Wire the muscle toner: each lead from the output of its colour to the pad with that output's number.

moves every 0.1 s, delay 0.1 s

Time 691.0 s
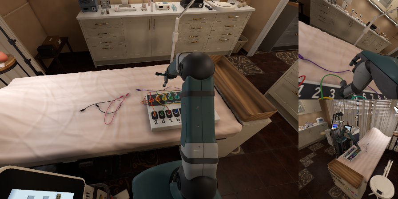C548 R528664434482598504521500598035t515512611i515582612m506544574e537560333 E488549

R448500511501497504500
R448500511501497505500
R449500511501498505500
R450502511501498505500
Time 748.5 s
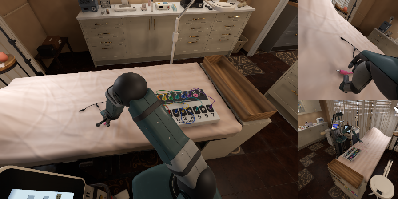C548 R429692366485598490446500584015t517525606i517567607m506543574e489566317 E488549

R497508504t500501500
R496513506
R496515506
R498514504
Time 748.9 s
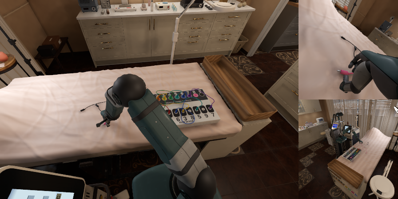C548 R428695368486598490446500584015t517525606i517568607m506543574e488569318 E488549

R499511502
R501508500
hold
hold
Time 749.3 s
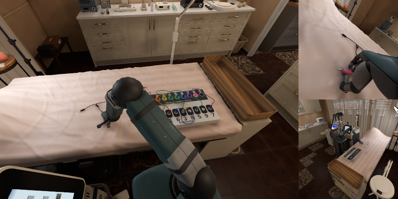C548 R427700369486598490446500584015t517525606i517568607m506543575e486573320 E488549

R500500500t500502500i500498500
Rt501505500i501495500
hold
Ri500495500
Rt500502500i500495500
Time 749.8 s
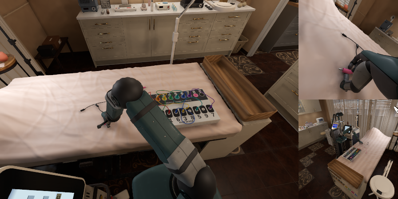C548 R427701369486598490446500584010t517529606i518564607m506543575e486573320 E488549

hold
Rt500502500i501495500
Rt500503500i501495500
Rt500503500i500495500
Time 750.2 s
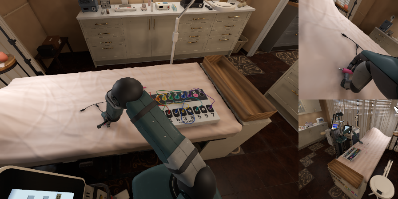C548 R427701369486598490446500584005t518531606i518560608m506543574e486573320 E488549

Rt500499500i500499500
Rt500502498i500497498m500500498
Rt501506497i501494496m500500497
Rt501508496i501493496m500500497
